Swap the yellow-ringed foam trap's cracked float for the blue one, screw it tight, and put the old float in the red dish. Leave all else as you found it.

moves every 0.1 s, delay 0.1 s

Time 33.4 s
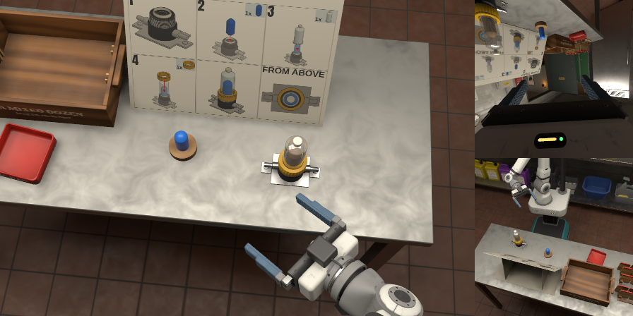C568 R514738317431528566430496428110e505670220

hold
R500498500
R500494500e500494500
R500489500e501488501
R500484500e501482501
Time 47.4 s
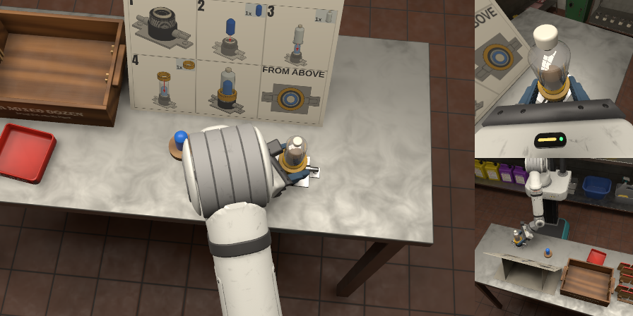C568 R531787366564561547559500419058e497664312

R500499503499464500500
R499499503500464500500
R499499503500464500500
R499499502500463500500
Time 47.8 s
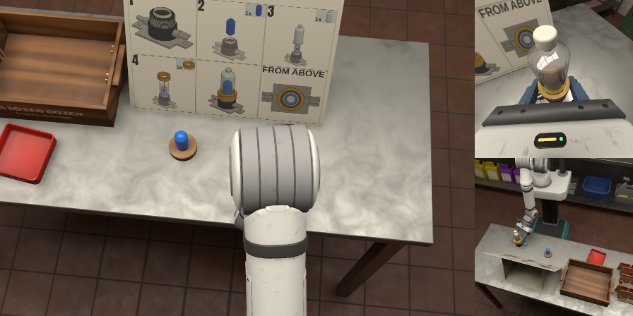C568 R529787367523562575595500470058e515659311

R498499502500462500500
R498499502500463500500
R498499501500463500500
R498498501501463501500
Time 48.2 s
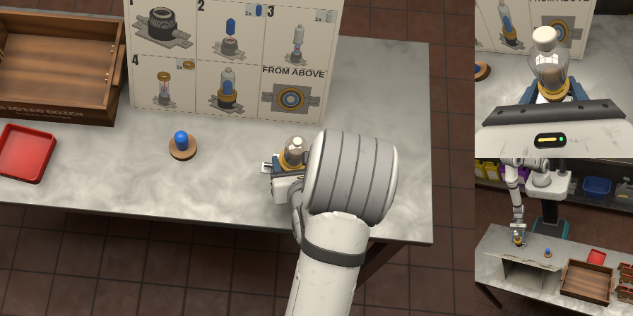C568 R528787367479562576596500527058e536660308

R498498501501464501500
R498498500501464501500
R498498500501463501500
R499498500501463501500
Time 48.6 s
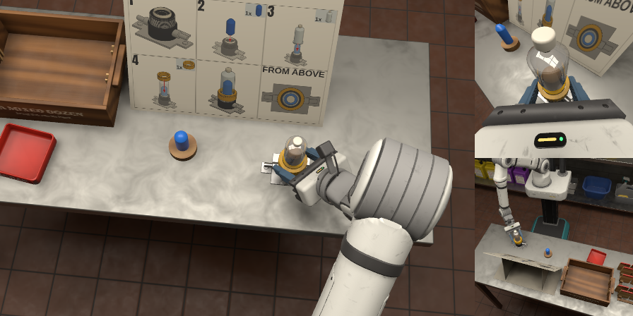C568 R526787365441562552567500575058e548664307

R499498500501464501500
R500498500501473500500
R501499501501483500500
R501499501501492500500
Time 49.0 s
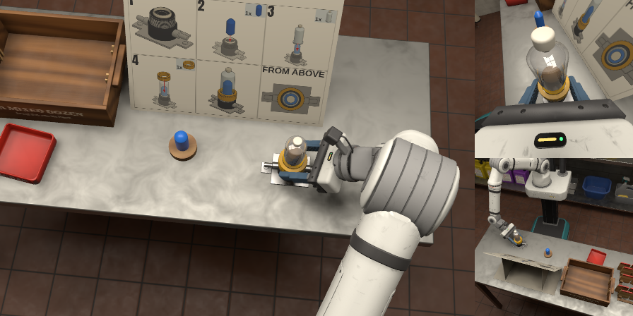C568 R526787364425562523530501595058e551670310

R502499502
hold
hold
R502499502501506500510
R501499501501513500500
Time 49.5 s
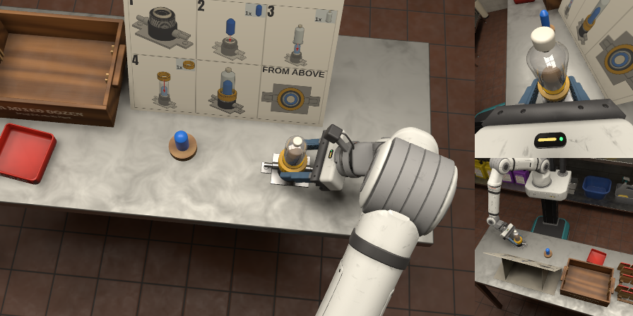C568 R526787364425562521528501596058e551671310

R501499503501523500500
R501498503501533500500
R502499503501538500500
R503500502500538500500
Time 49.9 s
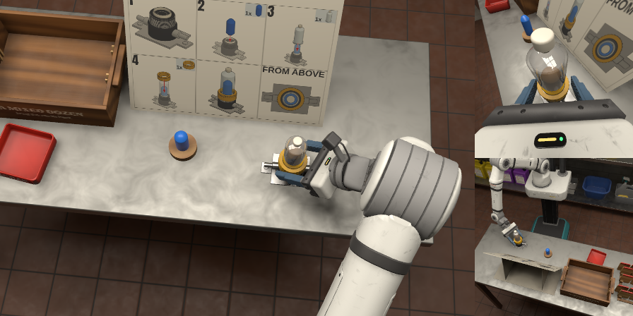C568 R526787365435561545557500582068e549665307

R503501502499538499500
R503500502500538499500
R504500501500537499500
R505500501500538499500
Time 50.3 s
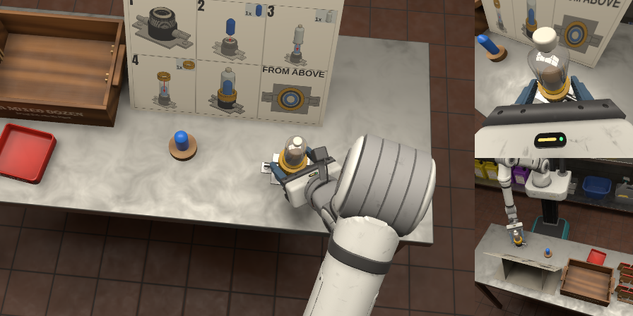C568 R527787366470562573593500538068e539660307

R504500502500539499500
R503499501500539499500
R504499500501539499500
R504499500501538499500
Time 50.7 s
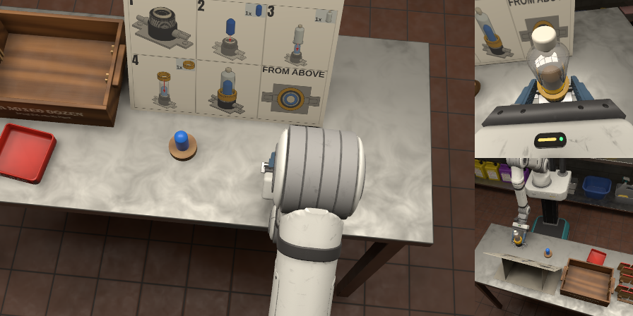C568 R529787366520562576597500475068e515659310

R502499500500538499500
R501499500500538499500
R501500499501538499500
R502500499501539500500
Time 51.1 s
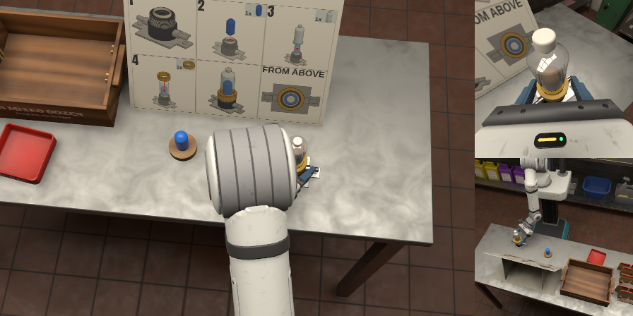C568 R531787366554562557573499432068e502661311

R501500499501539500500
R500500498500539500500
R499500497499534500494
R499500497500524500500
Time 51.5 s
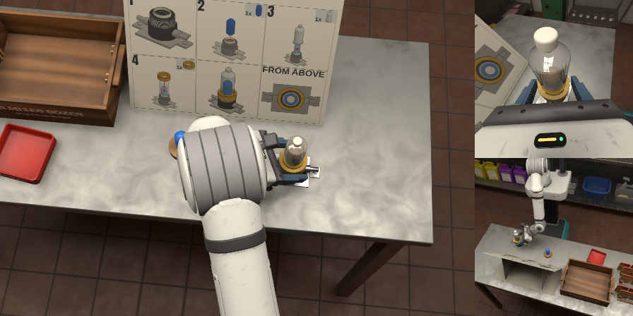C568 R531787365577561519524500403068e495668314

R500500498500513500485
R500500499500500500500
R501499502500487500500
R501499503500474500500
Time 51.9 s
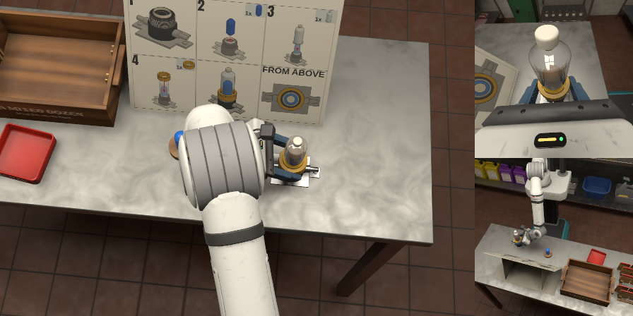C568 R531787364579562502503500400059e495672317

R501499504500465500494
R500499504500462500500
R500499504500462500500
R499499503500462500500
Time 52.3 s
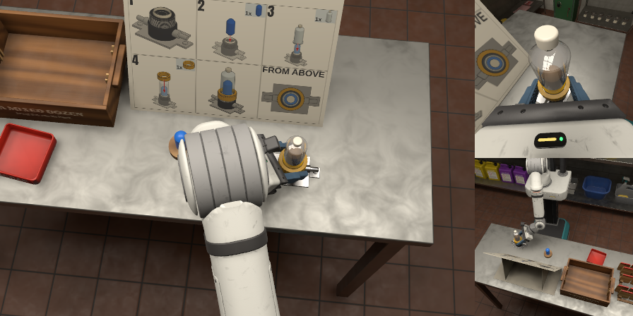C568 R531787366569561538549500413058e497664312

R499499503500463500500
R498499502499464500500
R498499502499463500500
R498499502500462500500
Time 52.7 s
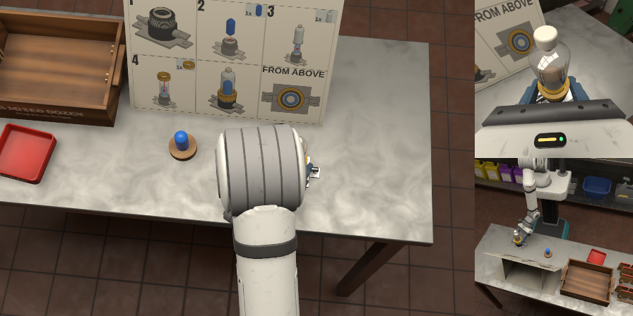C568 R530787366537561570588500453058e509660311

R497499501500462500500
R497499501500463500500
R497499500500463501500
R496499500500463501500
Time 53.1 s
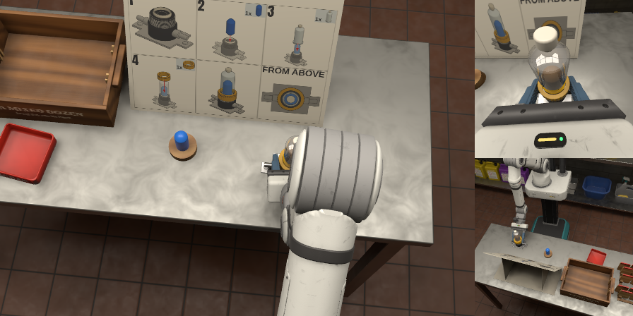C568 R528787367494562579600500508058e529659309

R497498499501463501500
R497498499501463501500
R497498498501462500500
R497498498501462500500
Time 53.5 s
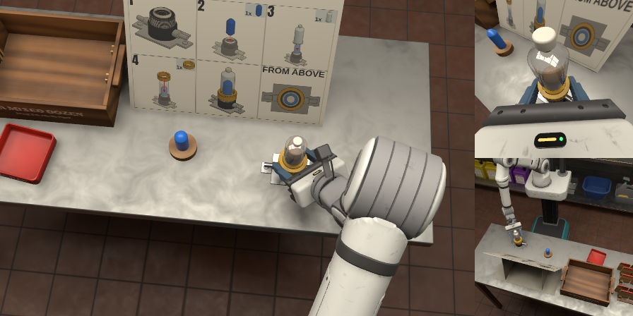C568 R527787366452562563580500561058e545662306

R498498498501463501500
R499498498501470501500
R500499498501480500510
hold
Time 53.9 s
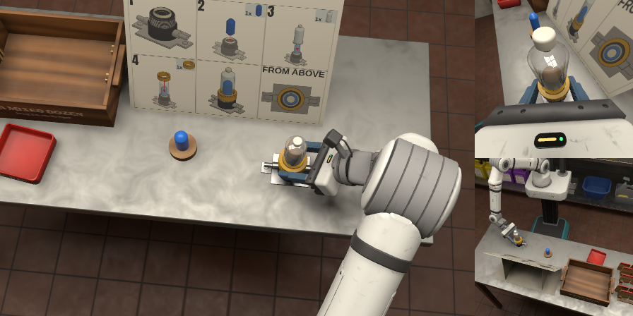C568 R526787365427562530538500593058e551669309

R501499500500504500500
R500499502500518500500
R500499503501530500500
R502499503501536500500
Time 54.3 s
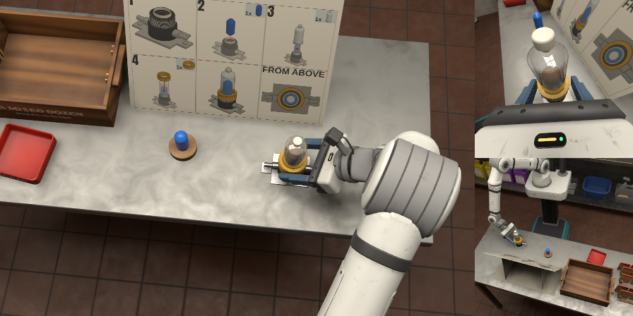C568 R526786365430561537547500588068e550666307

R503500502500538500500
R503501502499538500500
R503500502499538499500
R504500502500538499500
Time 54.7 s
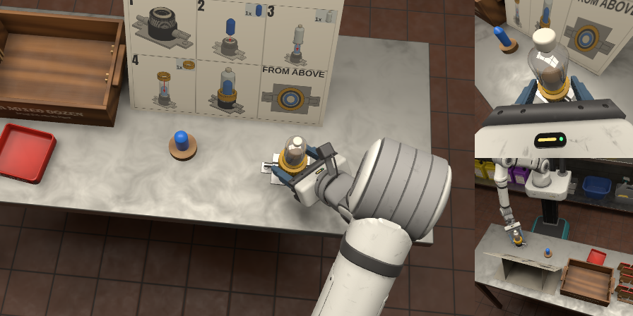C568 R527786366456561566583500556068e544661306

R504500501500538499500
R504500501500538499500
R504499501500539499500
R504499500500539499500
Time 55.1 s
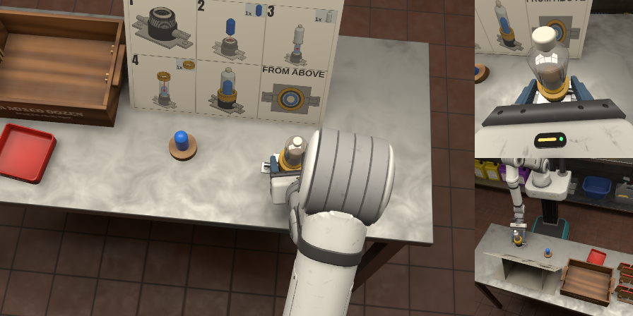C568 R529787366504562578600500495068e522659310

R503499500501539499500
R503499500501538499500
R502499500501538499500
R502499500501538500500
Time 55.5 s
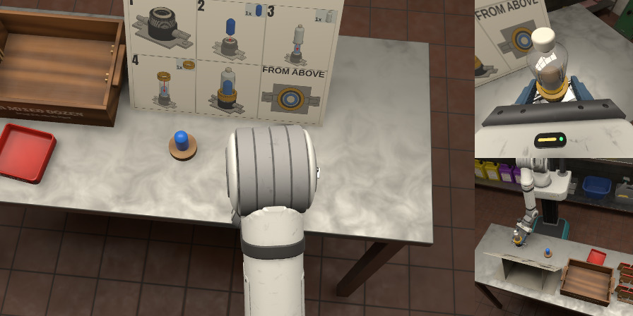C568 R530786366546562564581499442068e504660311

R501500499500539500500
R501500499500540500500
R500500498500539499500
R500500498500537499500
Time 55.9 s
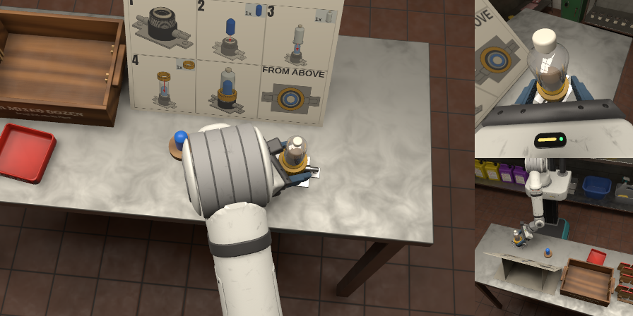C568 R531786365574561528536500407068e495667314

R499500497500529500500
R500500498500518501500
R500500498500509500500
hold
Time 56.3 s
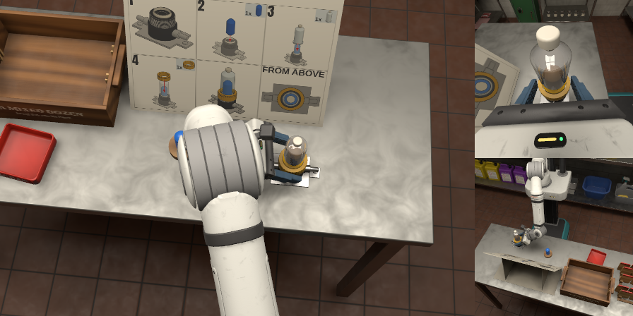C568 R531787364579562501501500400068e495672317

hold
hold
hold
hold
R501499501500495500485
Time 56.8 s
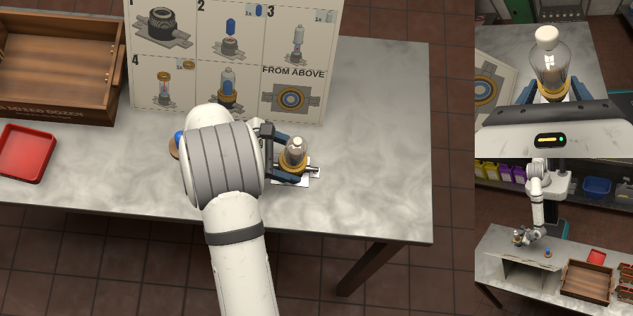C568 R531787364579561499499500400068e495673317

R501499501500487500500
R501499502501477500500
R500499503501468500500
R499499504500463500500
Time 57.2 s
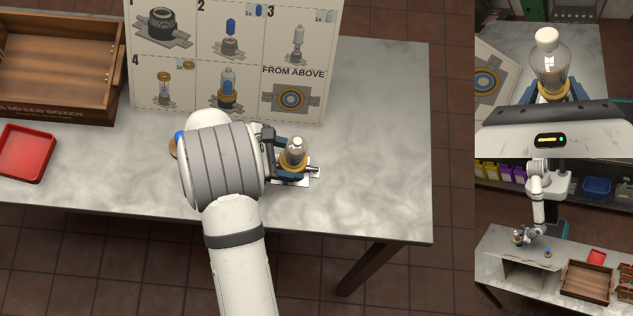C568 R531786365577561519524500403059e496667314

R499498504499461500500
R498499503499462500500
R498499502499463500500
R498499502499464500500
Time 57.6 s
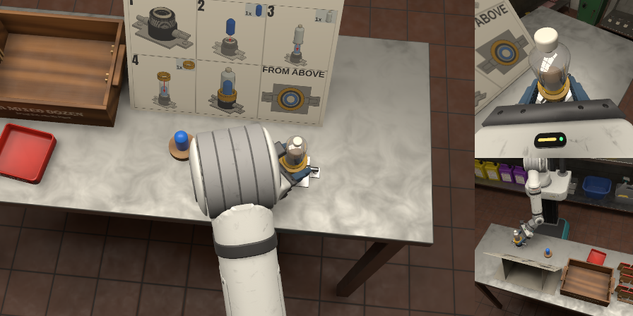C568 R531786366557561555569500427058e501662311

R498499501499463500500
R497499501500463500500
R497499501500463500500
R497499500500462500500
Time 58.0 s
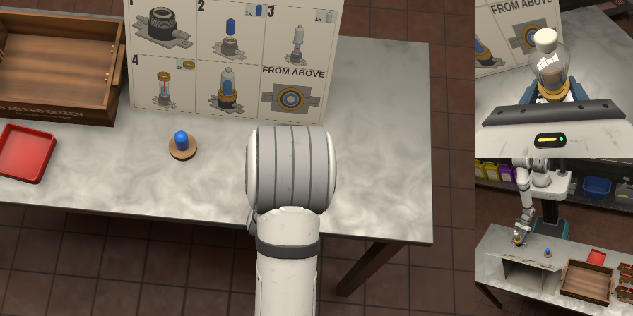C568 R529786367519561577597500476058e517659310

R497499500500462501500
R497498499500463501500
R497498499500463501500
R497498498501463501500
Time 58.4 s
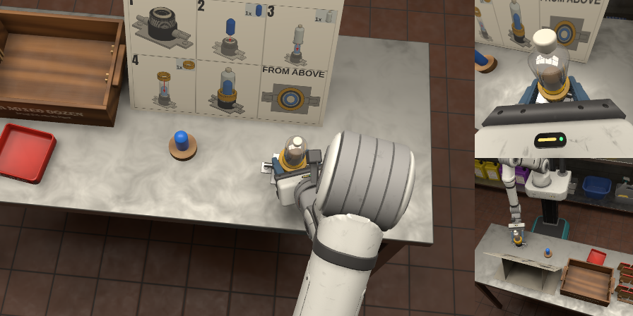C568 R527786366469562572592500539058e541660306

R497498498501463500500
R498498497501463500500
R498498497501463501500
R499498497501467501500
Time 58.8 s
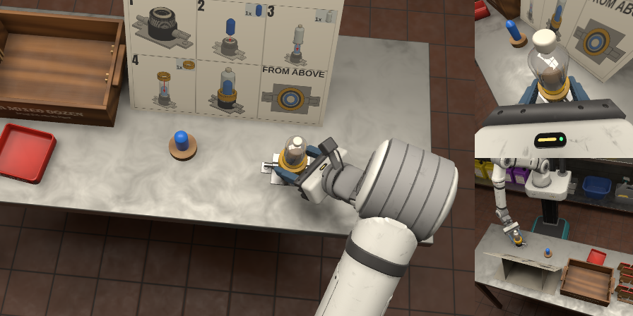C568 R526786365438562549562500578058e549664306

R501498498501476500500
R501498499501488500510
R502499500501502500500
R502498501501514500500
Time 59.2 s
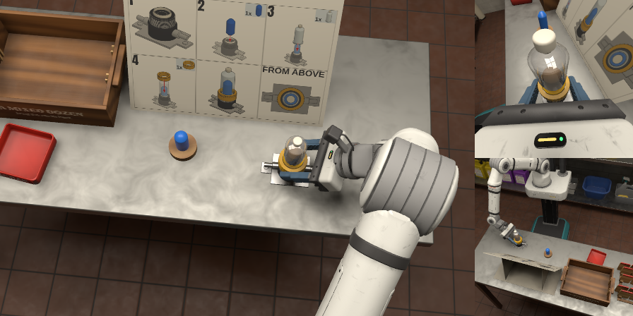C568 R526786364425562524530500595058e551670309

R501498503501526500500
R501499504500535500500
R502500503500538500500
R503501502500538499500
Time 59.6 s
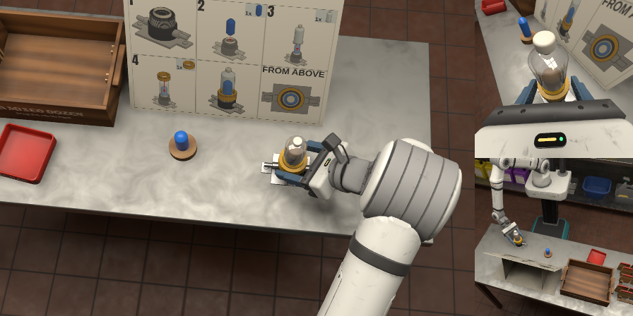C568 R526786366441561552566500575068e547663306

R503501502499538499500
R503500501500538500500
R504500501500538499500
R505500501500538499500
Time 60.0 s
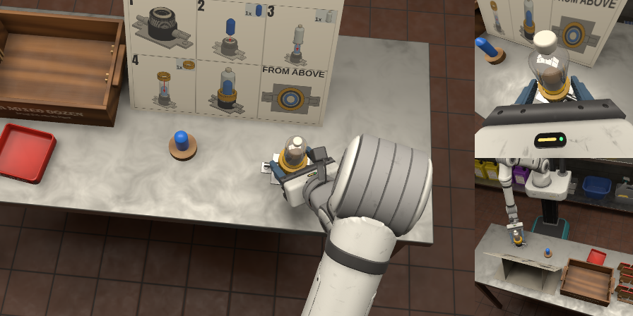C568 R527786366473561574594500534068e538659307

R504500501500539499500
R504499501500539499500
R503499501501539499500
R503498500501538499500
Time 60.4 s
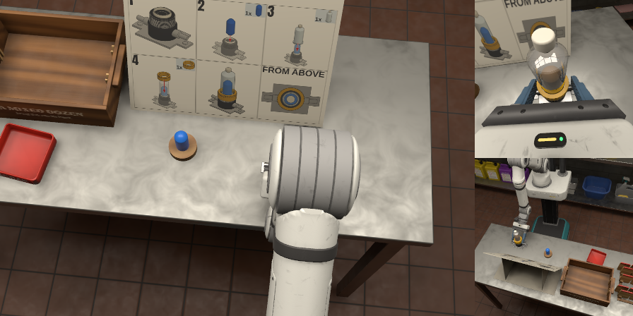C568 R530786366523562575596500471068e513659310

R503499499500538499500
R502499499500538499500
R501500500501538499500
R501500499501539500500
